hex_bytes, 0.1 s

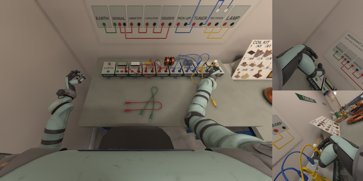R 551 489 497, 0 10 100, 100 -1 0, 0, tips 15 30 89, 16 47 90, 5 38 52. L -291 377 329, 65 0 76, 76 0 -65, 11, tips 15 -23 90, 14 -57 91, 5 -37 62. Base. Head 0 55. Camera 576, 0 87 50, 100 0 0

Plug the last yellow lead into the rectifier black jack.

800800800800800800FFF800800800800800800800800800800800800800800800DB6800800800800800800800800800800800800800800
